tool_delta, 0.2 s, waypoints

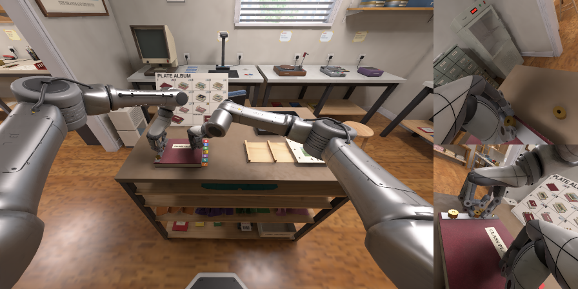R -110 473 499, -18 98 1, -63 -13 77, 0, tips 22 48 87, 18 52 135, 7 47 80, -11 44 72. L -262 464 498, 1 100 -1, 47 0 88, 15, tips 15 -32 135, 26 -64 136, 7 -63 136, -11 -44 71. Base. Head 0 42. Camera 516, 0 67 74, 100 0 0

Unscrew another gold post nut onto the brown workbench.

R498497508502500500500t500500500i501494498m499500499r500500500 L501501500500501500485t501489497i499505498m500501498r500500497 B500500500 E501500
